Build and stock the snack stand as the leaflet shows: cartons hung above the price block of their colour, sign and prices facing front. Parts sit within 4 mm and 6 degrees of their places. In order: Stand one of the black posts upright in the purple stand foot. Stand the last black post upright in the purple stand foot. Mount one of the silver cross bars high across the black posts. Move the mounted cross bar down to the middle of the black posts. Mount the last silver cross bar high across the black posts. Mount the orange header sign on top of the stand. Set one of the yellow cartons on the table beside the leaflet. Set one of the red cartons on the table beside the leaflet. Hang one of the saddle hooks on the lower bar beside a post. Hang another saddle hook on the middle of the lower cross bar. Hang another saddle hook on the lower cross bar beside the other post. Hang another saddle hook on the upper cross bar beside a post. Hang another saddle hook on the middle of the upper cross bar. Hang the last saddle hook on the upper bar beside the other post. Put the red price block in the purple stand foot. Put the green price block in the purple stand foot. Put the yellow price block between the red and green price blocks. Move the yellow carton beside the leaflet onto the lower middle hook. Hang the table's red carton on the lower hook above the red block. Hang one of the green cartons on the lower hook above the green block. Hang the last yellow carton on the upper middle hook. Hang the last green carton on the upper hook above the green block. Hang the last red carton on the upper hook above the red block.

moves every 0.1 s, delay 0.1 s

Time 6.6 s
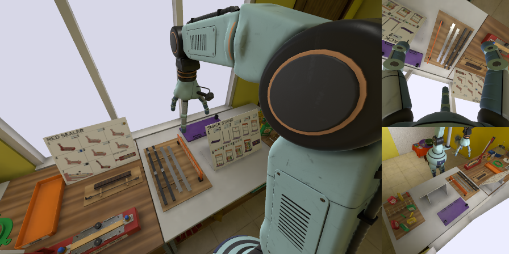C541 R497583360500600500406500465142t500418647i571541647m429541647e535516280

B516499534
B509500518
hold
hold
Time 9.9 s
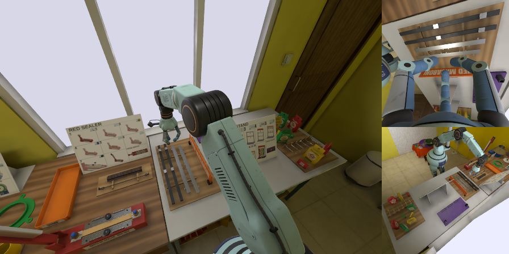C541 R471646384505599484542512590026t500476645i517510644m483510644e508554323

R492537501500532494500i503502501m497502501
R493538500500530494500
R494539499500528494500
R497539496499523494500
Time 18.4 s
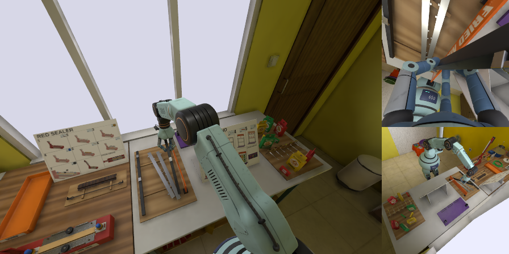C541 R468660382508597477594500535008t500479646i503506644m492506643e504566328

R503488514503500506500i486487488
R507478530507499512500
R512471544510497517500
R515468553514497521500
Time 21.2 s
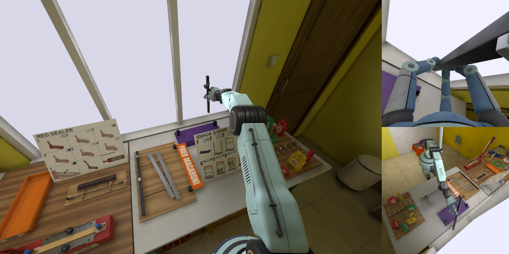C541 R534624482476541588588471537008t500479646i503506644m493506643e547575342

hold
R502499497499500503500
R504498491496499507500
R507496481492497515500
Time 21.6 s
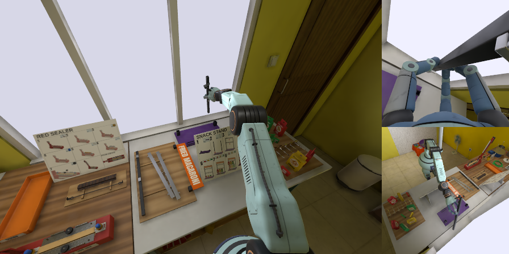C541 R534624481475541588589473537008t500479646i503506644m493506643e547574342

R510494472488496522500
R512492466485497525500
R510491465484497524500
R507493472488497518500
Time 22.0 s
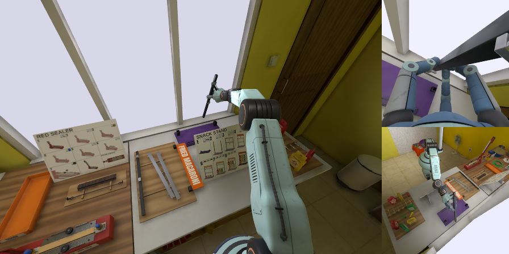C541 R537622470460545580590505543008t500479646i503506644m493506643e553565338

R504496483492498510500
R501498492
hold
R500499500500500501500
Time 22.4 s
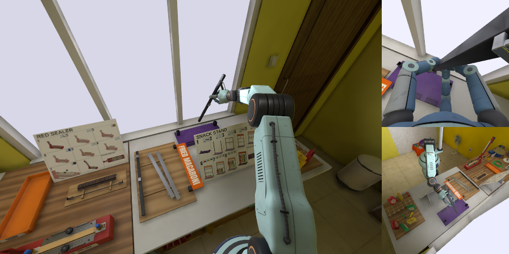C541 R539620462450546573587526543008t500479646i503506644m493506643e557560335

hold
hold
hold
B500497500
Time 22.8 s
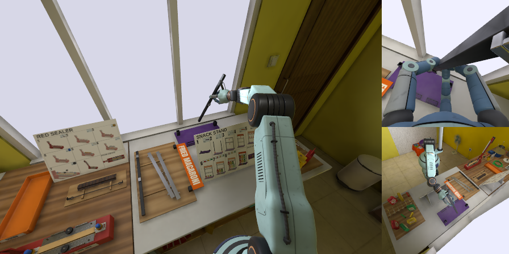C541 R539620462450546573586527542008t500479646i503506644m493506643e557560336

B500491500
R501500500 B500484500
B499478499
B499473499
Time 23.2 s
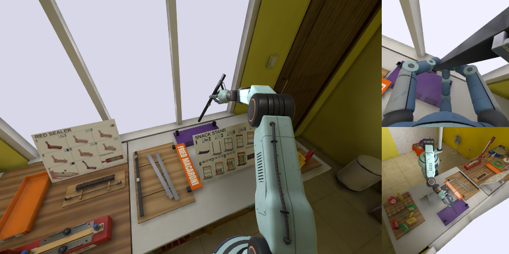C541 R539620462450546573586527542008t500479646i503506644m493506643e557560336

B499469499
B499467500
B499465500
B499466499
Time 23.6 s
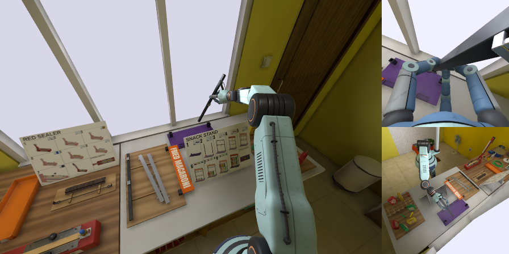C541 R539620462450546573586527542008t500479646i503506644m493506643e557560336

B499468499
B499471499
B500475500
B500480500
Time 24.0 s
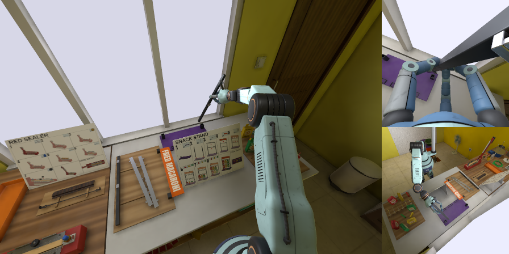C541 R538620462450546573586527543008t500479646i503506644m493506643e557560335

B500487500
B499494500
hold
hold
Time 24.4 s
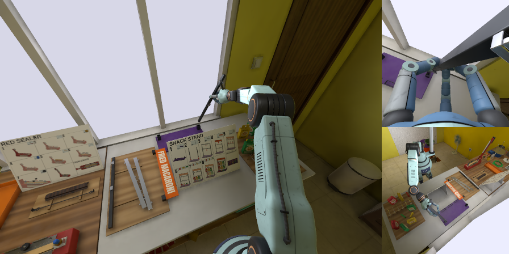C541 R538620462450546573586527543008t500479646i503506644m493506643e556560335

hold
hold
hold
hold
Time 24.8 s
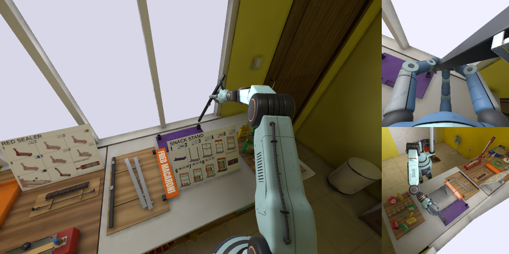C541 R539620462450546573586527543008t500479646i503506644m493506643e557560335

hold
R501500501
R502502502
R502507502
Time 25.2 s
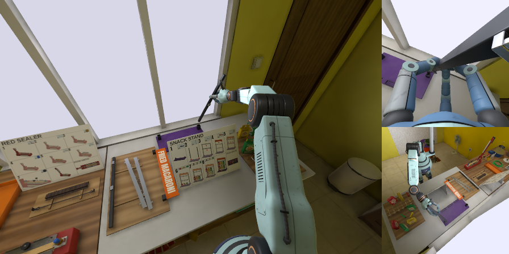C541 R539620462450546573586527543008t500479646i503506644m493506643e557561336

R501511501
R500510501
R500506500
R500503500
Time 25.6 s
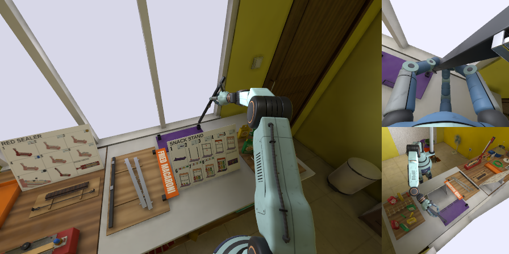C541 R539624463450546573586527543008t500479646i503506644m493506643e557563337

hold
hold
hold
R500499499
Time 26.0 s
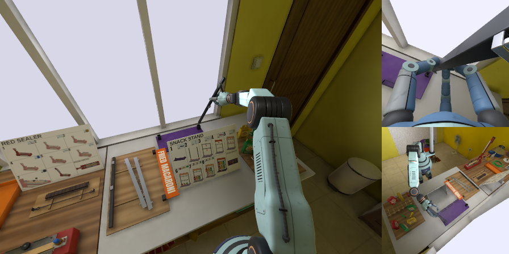C541 R539624463450546573586527543008t500479646i503506644m493506643e557564337

hold
hold
hold
R499506499499499501500
R499512499499498502500
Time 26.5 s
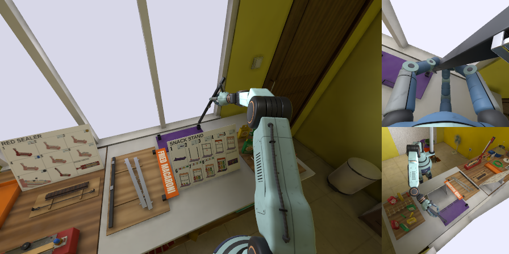C541 R539624463450546573586527543008t500479646i503506644m493506643e557563337

R500512499
R501508500
R501504499
R502502498
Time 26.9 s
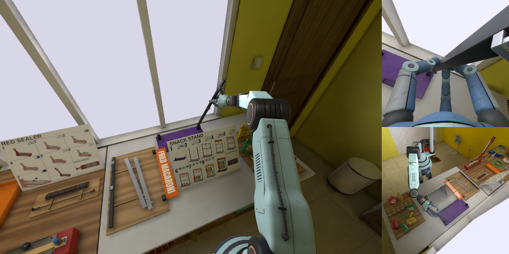C541 R539629462448546572585529544008t500479646i503506644m493506643e558566338

R504501498
R504500498
R501498499499499498500
R496496500499500496500
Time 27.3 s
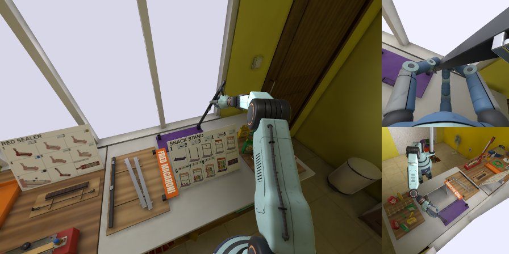C541 R540630462448546572585529544008t500479646i503506644m493506643e559566338

R489495502498500494500
R483494504498500492500
R480493505498500490500
R480494504498500490500
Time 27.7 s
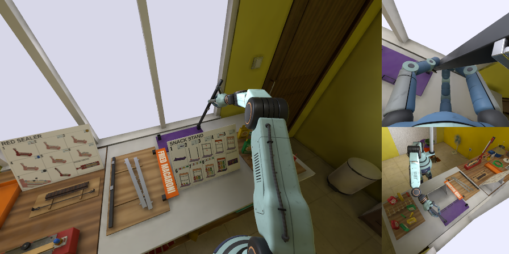C541 R536628463451552570587522544008t500479646i503506644m493506643e555565338

R481496504498500491500
R481498505498501492500
R483499505498501493500
R484500504498500493500
